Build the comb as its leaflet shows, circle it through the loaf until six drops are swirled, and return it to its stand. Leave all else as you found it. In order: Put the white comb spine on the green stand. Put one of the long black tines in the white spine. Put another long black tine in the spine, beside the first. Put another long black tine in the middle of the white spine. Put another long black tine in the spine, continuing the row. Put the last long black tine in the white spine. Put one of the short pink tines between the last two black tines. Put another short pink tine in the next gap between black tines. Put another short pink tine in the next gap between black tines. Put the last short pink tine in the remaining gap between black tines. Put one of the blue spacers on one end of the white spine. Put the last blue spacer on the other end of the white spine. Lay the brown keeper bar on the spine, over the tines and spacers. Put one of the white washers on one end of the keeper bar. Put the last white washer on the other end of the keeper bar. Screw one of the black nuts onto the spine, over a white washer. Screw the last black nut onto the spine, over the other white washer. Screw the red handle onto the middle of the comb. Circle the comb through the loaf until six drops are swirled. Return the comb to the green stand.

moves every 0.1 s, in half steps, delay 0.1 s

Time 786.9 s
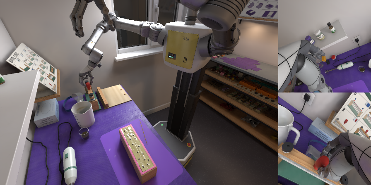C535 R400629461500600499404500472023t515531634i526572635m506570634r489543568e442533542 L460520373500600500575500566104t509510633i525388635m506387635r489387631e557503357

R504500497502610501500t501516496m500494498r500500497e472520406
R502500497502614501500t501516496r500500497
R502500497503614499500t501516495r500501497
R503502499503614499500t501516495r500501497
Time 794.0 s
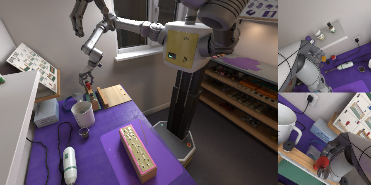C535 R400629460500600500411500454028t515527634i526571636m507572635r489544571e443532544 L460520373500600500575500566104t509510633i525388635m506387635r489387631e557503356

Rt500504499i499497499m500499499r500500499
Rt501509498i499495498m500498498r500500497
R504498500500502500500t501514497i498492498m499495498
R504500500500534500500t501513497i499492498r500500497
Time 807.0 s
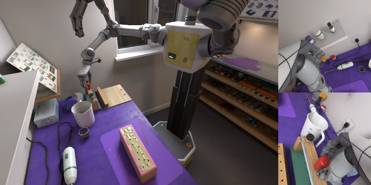C535 R400630460500600500473500404036t514525634i526576636m507577635r489544565e446550555 L460520373500600500575500566104t509510633i525388635m506387635r489387631e557504357

R502496501502412501500r500499505
R502498501500396500500r500500504
R502498497498390499500i499501500
R505498496501388498500
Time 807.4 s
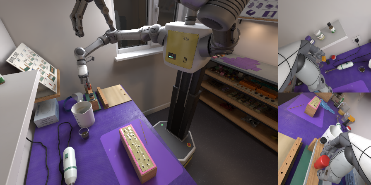C535 R400630461500600499545500411036t514525634i526577636m507577635r489543571e442563543 L460520373500600500575500566104t509510633i525388635m506387635r489387631e557504357

R505496496502386501500t500499501
R506496497502388501500e475500357
R506494497504388500500
R504492497503386502500
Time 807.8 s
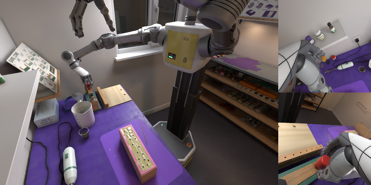C535 R400630460500600498597500474037t514524635i525577636m507577635r489543571e438564517 L460520373500600500575500566104t509510633i525388635m506387635r489387631e557503357

R505494498503388502500
R505494498505388503500
R504494500505388503500
R504494500503386502500
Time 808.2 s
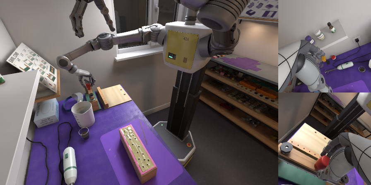C535 R400630460500600498583501555037t514524635i525577636m507577635r489543571e437559502 L460520373500600500575500566104t509510633i525388635m506387635r489387631e557503357

R503494502503388502500
R503494502503388504500
R503496502503388504500
R503496502503388504500
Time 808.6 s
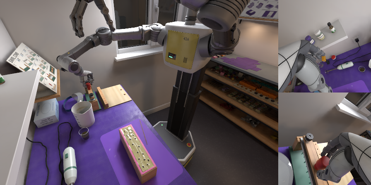C535 R400630460500600499514501599037t514524635i525577636m507577635r489543571e437549504 L460520373500600500575500566104t509510633i525388635m506387635r489387631e557503357

R504496500502388501500
R504496500502388501500
R504496500500388500500
R503496502500388500500
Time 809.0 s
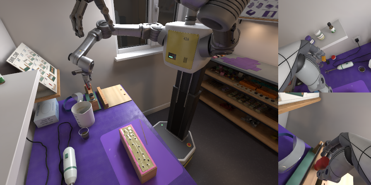C535 R400630460501600500434500575037t514524635i525577636m507577635r489543571e437540515 L460520373500600500575500566104t509510633i525388635m506387635r489387631e557503357

R503494502499390502500
R503496502497390501500
R503496502497390501500
R503496502497388501500
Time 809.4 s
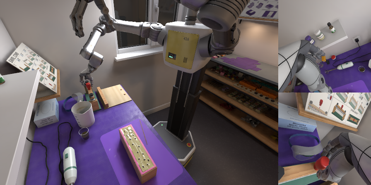C535 R401630461500600501400500501037t514524635i525577636m507577635r489543571e440534534 L460520373500600500575500566104t509510633i525388635m506387635r489387631e557503357

R502496501497400501500t501504500i500497500m500499501
R500496500497442501500t501507500i500494500m500495501
R500496500496480500500i500491500m500492500
Rt501506500i500494500
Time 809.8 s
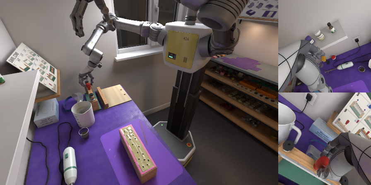C535 R400630461500600501411500455028t515529635i525572636m507573636r489543571e443533544 L460520373500600500575500566104t509510633i525388635m506387635r489387631e557504357

Rt500500499i500499500m500494500
Rt501508498i500495499m500497499
Rt502521493i499488496m500492496r500500497
Rt503527492i498486496m499490495
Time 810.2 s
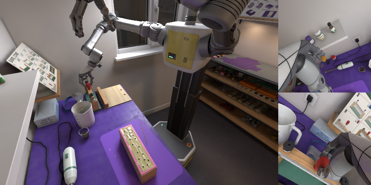C535 R400630461500600500411500455024t515530634i526570636m507569635r489543570e443533544 L460520373500600500575500566104t509510633i525388635m506387635r489387631e557504357

R504498500500510500500t502525492r500500497
R504500500500550500500t502525492i498487496r500500497
R505502498501588498500t502524492r500500497e477514432
R504502497502604501500t502526491i498485495m500490496r500501497
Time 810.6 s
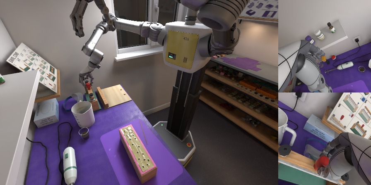C535 R400630461501600499401501488023t515531634i526571636m506569635r489543566e441534538 L461520373500600500575500566104t509510633i525388635m506387635r489387631e557503357

R504502497502608501500t503529490i497483495m500488495r500501497
R504502497503608499500t503532488i497482494m500487495r500501497
R503502499503606499500t503534487m500486494r500501497e485530404
R503502499503606499500t503534487
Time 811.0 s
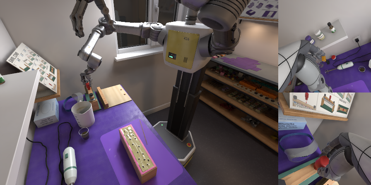C535 R401630461500600499422501563022t515531634i527570636m506568635r489545562e437539520 L460520373500600500575500566104t509510633i525388635m506387635r489387631e557503357

R503502499503608499500t503533487m500487495r500501498
R503502499503608499500t503532488m500488495r500501499
R503502499501606498500t503531488i497483494r500501499
R503502499500606500500t503530489i497484494m500489495
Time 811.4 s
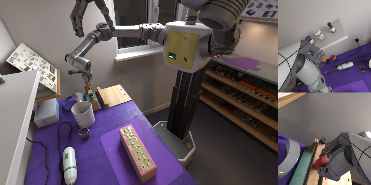C535 R401630460500600500491500600022t515531634i527570636m507568635r489546560e436547506 L460520373500600500575500566104t509510633i525388635m506387635r489387631e557503357

R502504501500608500500t503529489
R502504501500608500500t503528490i496485495e507540458
R502502501500606500500t503529490
R500502500500606500500t503530489i497484495
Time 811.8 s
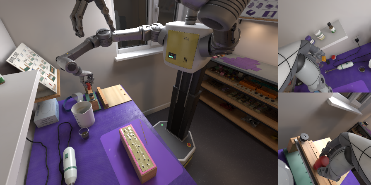C535 R401630460500600500565500576022t515531634i526570635m507568635r489546560e437556500 L461520373500600500575500566104t509510633i525388635m506387635r489387631e557503357

R499502502498608499500t503530489i497483494m499488495
R501502503497608501500t503530489
R501502503500596500500t503530489
R500502504500560500500t503530489
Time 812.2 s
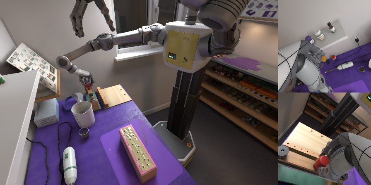C535 R400630459500600501600500510022t515531634i527570635m507568634r489546560e437563506 L460520373500600500575500566104t509510633i525388635m506387635r489387631e557503357

Rt503530488
Rt503531489
Rt503531488i496483494
R504498500500500500500t503531488m500487494
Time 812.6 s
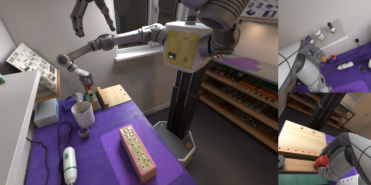C535 R400630460500600500600500501022t515531634i527570635m507569635r489546560e437563508 L461520373500600500575500566104t509510633i525388635m506387635r489387631e557503357

Rt503531488
Rt503531488m499487495
Rt503531488
R506496501500500500500t503531488i496482494
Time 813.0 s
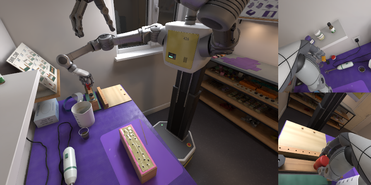C535 R400630460500600500600500503022t515531634i527570635m506569635r489546560e437563508 L460520373500600500575500566104t509510633i525388635m506387635r489387631e557503357

Rt503531488
Rt503531488
Rt503531488
Rt503529490i497484495m500488496
Rt501513496i498493498m500495498
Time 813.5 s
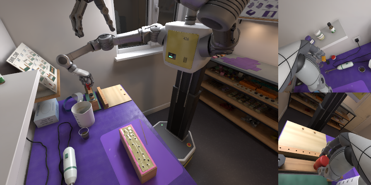C535 R400630460501600500600499504022t515531634i527570635m506569635r489546560e437563508 L460520373500600500575500566104t509510633i525388635m506387635r489387631e557503357

Rt500500499i499500500m500500499
R504498500t500499500i500501500m500501500
Ri500501500
Rt500501500i500501500m500501500
Rt500499500i500502500m500502500
Rt499495500i499506500m500506500r500499502
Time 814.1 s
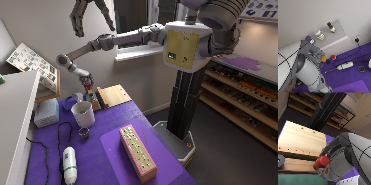C535 R400630460501600500600499503028t515528634i527573636m506571635r489546560e437563508 L460520373500600500575500566104t509510633i525388635m506387635r489387631e557503357

Rt499494499m500506500r500499505
Rt499497500r500497507
Ri499500500r500498507
Rr500499505
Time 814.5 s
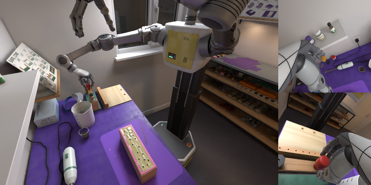C535 R400630460501600500600499503038t514523634i526578636m506577635r489543567e437563508 L460520373500600500575500566104t509510633i525388635m506387635r489387631e557503357

Rt500501500r500500503
Rr500500502
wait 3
R506496501500502500500
R506494501499506502500
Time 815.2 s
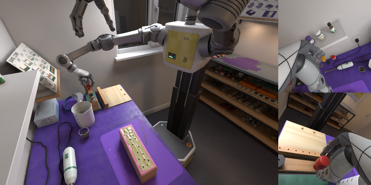C535 R400630460501600500600499502037t514524634i525577636m506577635r489543571e437563508 L460520373500600500575500566104t509510633i525388635m506387635r489387631e557503357

R506496501499506502500
hold
hold
hold
R503496502500456500500
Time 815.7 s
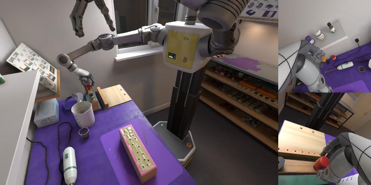C535 R401630460500600500600500499037t514524634i525577636m506577635r489543571e437563509 L460520373500600500575500566104t509510633i525388635m506387635r489387631e557503357

R504496505500410500500
R504494500502394501500
R504494500502394501500
R506496501502392501500
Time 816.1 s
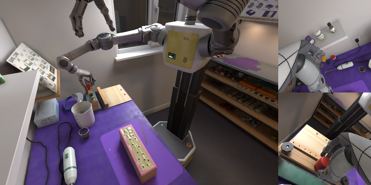C535 R400630460500600499581500558037t514524634i525577636m506577635r489543571e437557501 L460520372500600500575500566104t509510633i525388635m506387635r489387631e557503356

R505496503502392501500
R504496505502392501500
R503496502502394501500
R504494500502394501500
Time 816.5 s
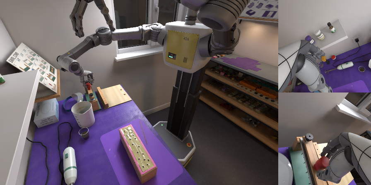C535 R401630461500600499514501599037t514524634i525577636m506577635r489543571e437548505 L460520373500600500575500566104t509510633i525388635m506387635r489387631e557503357

R504494500500396500500
R504496500500394500500
R504496500499394502500
R503498502499396502500
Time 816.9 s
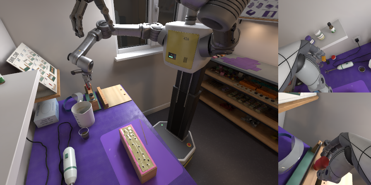C535 R401630460500600500438500579037t514524634i525577636m506577635r489543571e437539517 L460520373500600500575500566104t509510633i525388635m506387635r489387631e557503357

R503496502499396502500
R503496502500396500500e515470575
R503496502498396499500
R502496501498396499500
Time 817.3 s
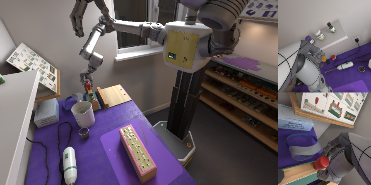C535 R401630461500600501401500510037t514524634i525577636m506577635r489543571e440533533 L460520373500600500575500566104t509510633i525388635m506387635r489387631e557503357

R502496501497402501500
R501496503495440502500
R501496503496480500500
hold
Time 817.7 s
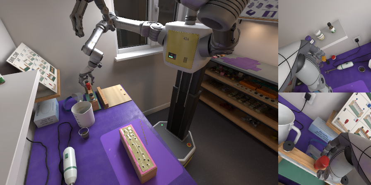C535 R401630461499600500411500455037t514524634i525577636m506577635r489543571e443531543 L460520373500600500575500566104t509510633i525388635m506387635r489387631e557503357

hold
R503498499
hold
R502498501
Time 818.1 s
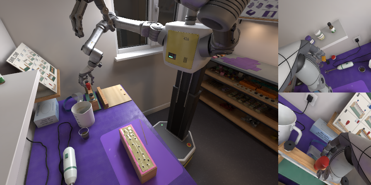C535 R401630461500600500411500455037t514524634i525577636m506577635r489543571e443532544 L460520372500600500575500566104t509510633i525388635m506387635r489387631e557503357

R502500501
hold
hold
hold
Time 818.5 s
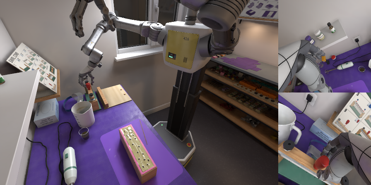C535 R400630461500600500411500455037t514524634i525577636m506577635r489543571e443532543 L460520373500600500575500566104t509510633i525388635m506387635r489387631e557503357

R503496499
R504494497t500502500i500497500m500499500
Rt501505500i500494499m500496500
Rt501508500i500491499m500492500
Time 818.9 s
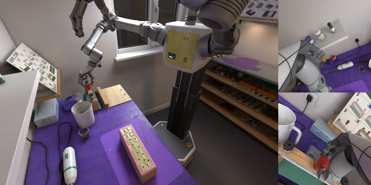C535 R400630461500600500411500455034t514525634i525575636m506576635r489543571e443532543 L460520373500600500575500566104t509510633i525388635m506387635r489387631e557503357

Rt502510500i500495500m500490500
Rt500503499i500499500m500500499
Rt501513496i499494498m500498498r500500498
Rt502522492i498489496m500493496r500500497
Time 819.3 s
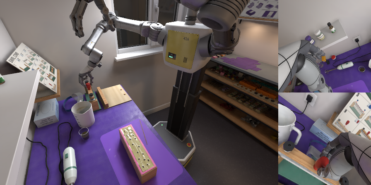C535 R400629461500600500411500455026t515529634i526572636m506571635r489543571e443532543 L460520373500600500575500566104t509510633i525388635m506387635r489387631e557503357

Rt502522493m500492497r500500497
R503494499t502522493i498486496m500490497r500500497
R504484500t502522493r500500497
R504468500t502524492i498485496m500490496r500501497
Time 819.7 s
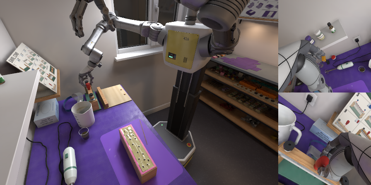C535 R400629461500600500411500455023t515532634i525571635m507570634r489544567e443531544 L460520373500600500575500566104t509510633i525388635m506387635r489387631e557503357

R504450500t502527490i498484495m499488495r500501497
R504432500t503531488i498482494m499487494r500501497
R506412497t503532487m499486494r500501497e512466511
R513406489t503532487i497481493e510468506
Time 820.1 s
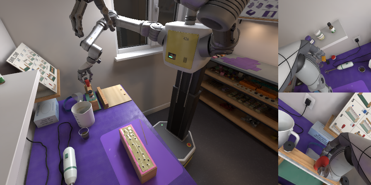C535 R400618461500600500411500455022t516532634i526571635m506569634r489545563e446526547 L460520373500600500575500566104t509510633i525388635m506387635r489387631e557503356

R534434460t503532487r500501498e498476478
R557472431t503531488m500487495r500501499
R566492416t503532488r500501499
R569498415t503532487i497481494
